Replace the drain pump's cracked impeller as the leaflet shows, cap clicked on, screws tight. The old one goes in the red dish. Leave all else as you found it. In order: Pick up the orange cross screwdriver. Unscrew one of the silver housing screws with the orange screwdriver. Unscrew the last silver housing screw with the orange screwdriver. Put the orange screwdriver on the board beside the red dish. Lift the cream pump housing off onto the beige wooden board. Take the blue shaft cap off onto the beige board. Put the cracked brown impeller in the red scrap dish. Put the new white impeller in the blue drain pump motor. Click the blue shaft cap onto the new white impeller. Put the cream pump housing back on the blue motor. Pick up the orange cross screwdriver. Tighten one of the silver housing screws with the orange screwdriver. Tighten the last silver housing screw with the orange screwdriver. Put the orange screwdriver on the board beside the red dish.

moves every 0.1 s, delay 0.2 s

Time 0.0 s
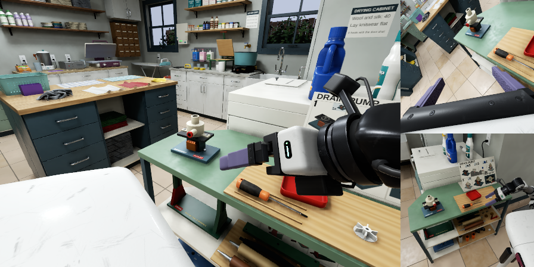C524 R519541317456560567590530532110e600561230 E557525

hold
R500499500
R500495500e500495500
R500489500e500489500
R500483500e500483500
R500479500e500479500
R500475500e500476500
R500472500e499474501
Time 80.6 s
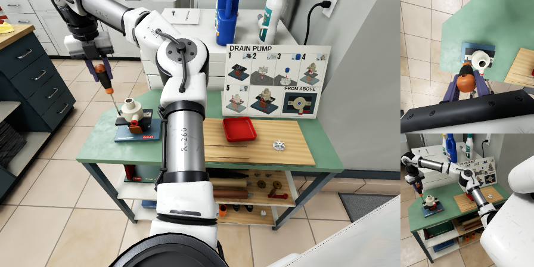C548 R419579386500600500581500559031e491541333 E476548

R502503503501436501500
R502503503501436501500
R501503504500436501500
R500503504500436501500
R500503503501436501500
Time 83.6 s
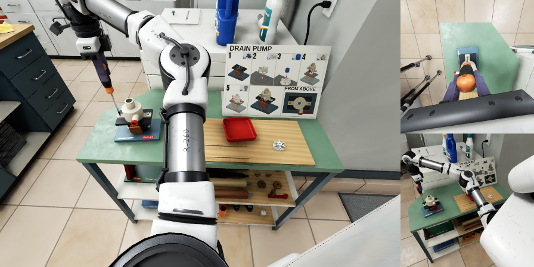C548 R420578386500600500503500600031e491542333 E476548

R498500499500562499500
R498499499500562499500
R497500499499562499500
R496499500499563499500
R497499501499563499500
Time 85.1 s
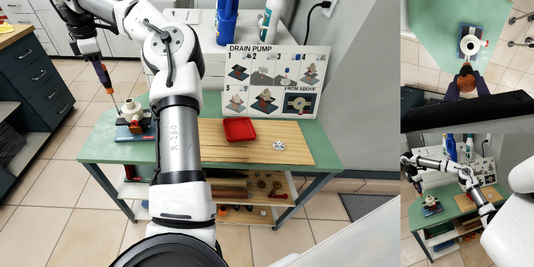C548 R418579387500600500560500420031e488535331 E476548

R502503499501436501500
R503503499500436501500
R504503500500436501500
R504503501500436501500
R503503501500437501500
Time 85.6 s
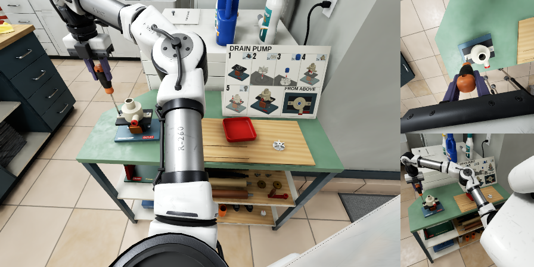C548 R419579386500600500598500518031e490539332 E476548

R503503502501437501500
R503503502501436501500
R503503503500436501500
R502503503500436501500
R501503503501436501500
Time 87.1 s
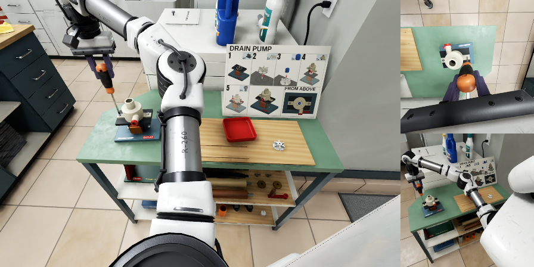C548 R419579388500600500407500463031e488547335 E476548

hold
hold
R500500500
R501497500500503500500
R502497500500524499500
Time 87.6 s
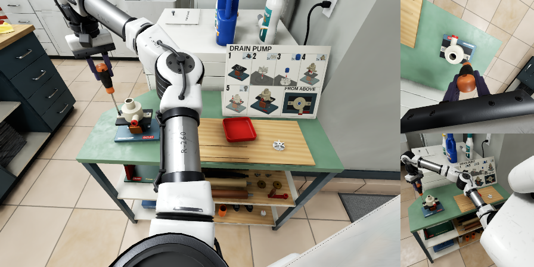C548 R418579388500600500419500442031e487547335 E476548

R503498500500547499500
R503500500499560499500
R503500500499562499500
R502500499499562499500
R502499498500562499500
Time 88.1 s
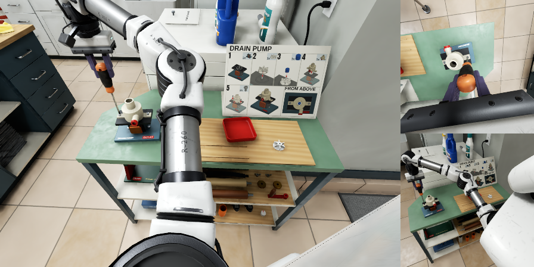C548 R420578388500600500401500515031e488546334 E476548

R502499497500563499500
R501499497499563499500
R500500497499563500500
R499500497499562499500
R500500497499562499500
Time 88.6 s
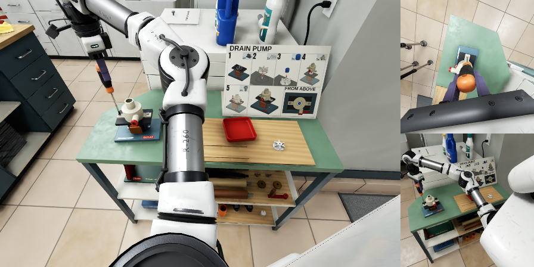C548 R420578387500600500471500596031e491543334 E476548

R499499497499562499500
R498500498500563499500
R497499498500563499500
R497499499499562499500
R497499500499562499500
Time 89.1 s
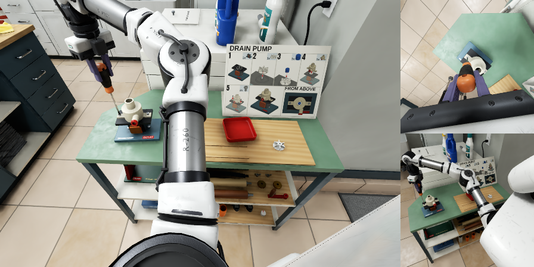C548 R420578386500600500573500568031e491540333 E476548

R497500500499563499500
R497500500500563499500
R497500501499562499500
R497500502499562499500
R498502503499562499500
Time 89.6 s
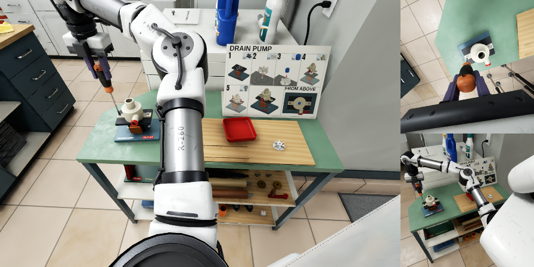C548 R418578386500600500593500464031e489537331 E476548

R499504503500559499500
R500504502500538500500
R500503501500511500500
R500503500500477501500
R500503498501452501500
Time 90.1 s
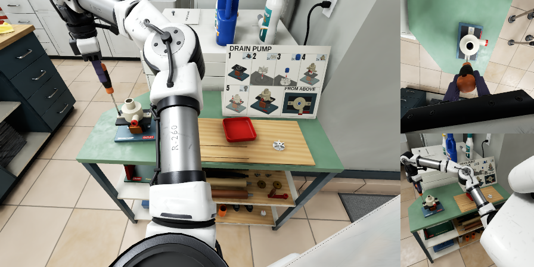C548 R418579387500600500542500409031e488535330 E476548

R501503498501439501500
R502503498501437501500
R503503499500436501500
R503503499501436501500
R503503500501436501500
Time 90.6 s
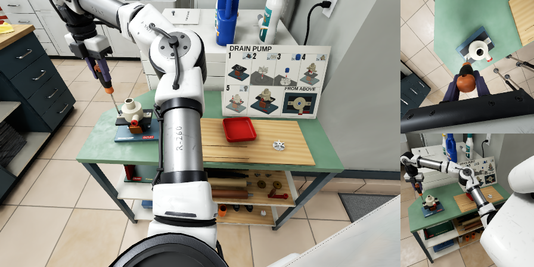C548 R418579386500600500599500484031e489538332 E476548

R503503501500436501500
R503503502500436501500
R503503502501436501500
R503503502501436501500
R503503503501436501500
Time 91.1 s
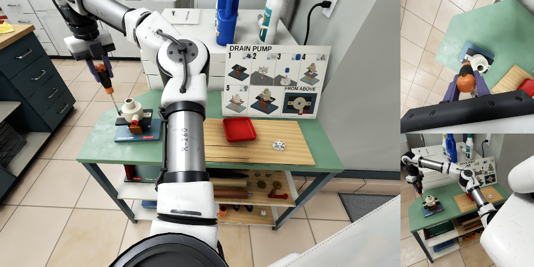C548 R420579386500600500557500582031e491541333 E476548

R502503503500436501500
R501503504500437501500
R500503503501437501500
R500503503501436501500
R499503503501436501500
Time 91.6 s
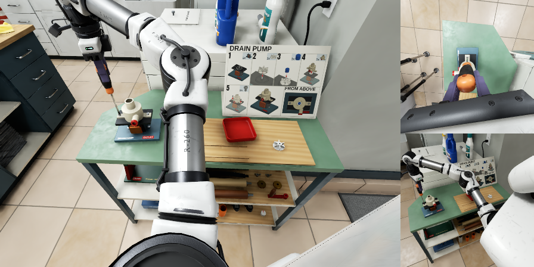C548 R420579387500600500452500588031e491545334 E476548

R498503503500436501500
R498503502501436500500
R497503502501436501500
R498503501501436501500
R498503501501440501500
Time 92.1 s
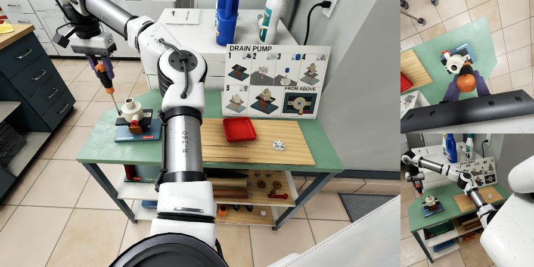C548 R419579388500600500400500494031e488547335 E476548

R498503500500461500500
R499503501500484500500
hold
hold
R500500500
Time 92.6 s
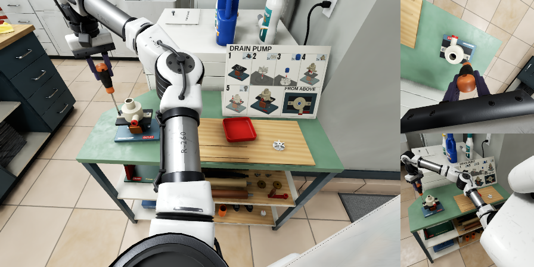C548 R418579388500600500419500442031e487548335 E476548

R500497500500503500500
R501497500500524499500
R503498500500547499500
R503500500499559499500
R503500500499562499500
R503500499499562499500
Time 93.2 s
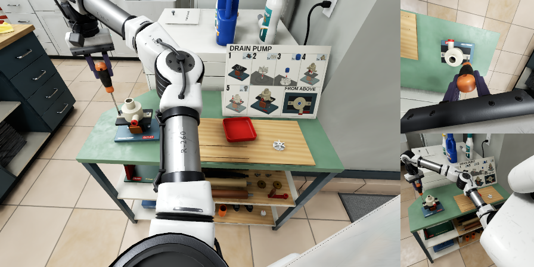C548 R419578388500600500402500482031e488546335 E476548

R503499498500562499500
R502499497499563499500
R501499497499563499500
R500500497499562499500
R500500497500562499500
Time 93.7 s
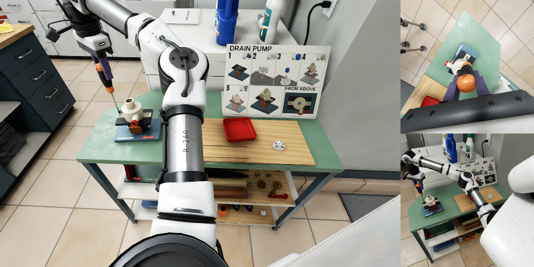C548 R420578387500600500441500581031e490544334 E476548

R499500497500563499500
R498499497499563499500
R498500498499562499500
R497500498499562499500
R497500499500563499500
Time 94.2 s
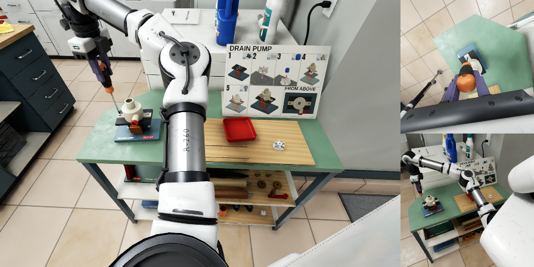C548 R420578386500600500547500588031e491541333 E476548

R497499499500563499500
R497499500499562499500
R497499501499562499500
R497500502499562499500
R498501502500563499500
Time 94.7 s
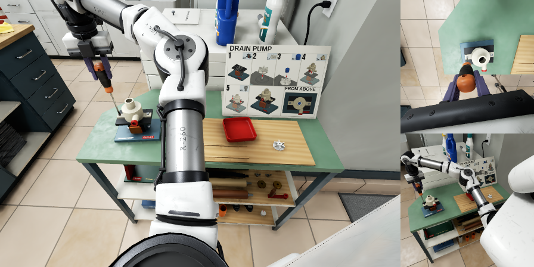C548 R419578386500600500600500497031e489538332 E476548

R498502502500563499500
R499504502499558499500
R499504502500537500500
R500503501500511500500
R500503500501478500500
